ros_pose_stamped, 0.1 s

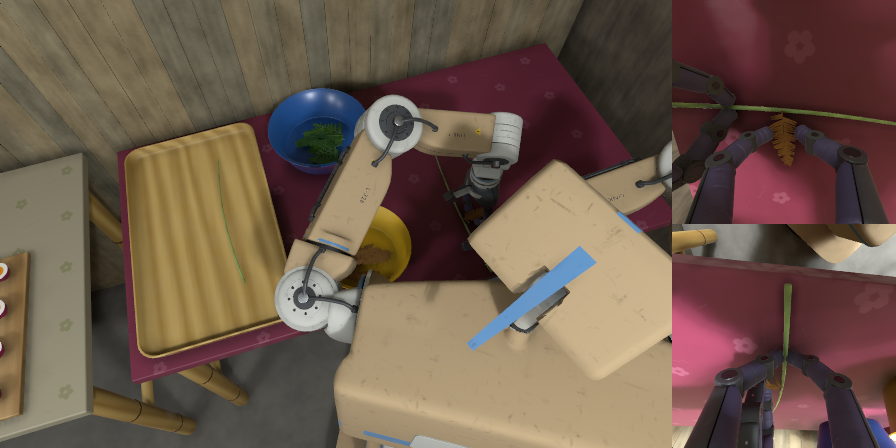R 339 7 17, 35 23 -91, -54 84 0, 0, tips 0 -7 146, 0 9 146. L 406 19 20, 1 -5 -100, 80 60 -2, 22, tips 0 20 146, 0 -19 146. Base. Camera -167 151 949, 46 16 -88, 23 -97 -6
right_pose: {position: {x: 0.3390, y: 0.0066, z: 0.0172}, orientation: {x: -0.274, y: 0.938, z: 0.062, w: 0.204}}
right_gripper: {position: 0.0000}
right_thumb: {thumb_x: 0.0000, thumb_y: -0.0073, thumb_z: 0.1458}
right_index: {index_x: 0.0000, index_y: 0.0093, index_z: 0.1462}
left_pose: {position: {x: 0.4062, y: 0.0188, z: 0.0205}, orientation: {x: 0.445, y: 0.895, z: -0.021, w: 0.017}}
left_gripper: {position: 0.0217}
left_thumb: {thumb_x: 0.0000, thumb_y: 0.0195, thumb_z: 0.1459}
left_index: {index_x: 0.0000, index_y: -0.0188, index_z: 0.1462}
base: {forward: 0.0000, left: 0.0000, turn_left: 0.000}

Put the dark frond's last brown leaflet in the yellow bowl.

right_pose: {position: {x: 0.3389, y: 0.0063, z: 0.0174}, orientation: {x: -0.274, y: 0.938, z: 0.061, w: 0.204}}
right_thumb: {thumb_x: 0.0000, thumb_y: -0.0010, thumb_z: 0.1426}
right_index: {index_x: 0.0000, index_y: -0.0008, index_z: 0.1420}
left_pose: {position: {x: 0.4119, y: 0.0207, z: 0.0232}, orientation: {x: 0.445, y: 0.895, z: -0.020, w: 0.017}}
left_gripper: {position: 0.0067}
left_thumb: {thumb_x: 0.0000, thumb_y: 0.0136, thumb_z: 0.1439}
left_index: {index_x: 0.0000, index_y: -0.0081, index_z: 0.1426}
base: {forward: -0.0002, left: 0.0001, turn_left: 0.000}
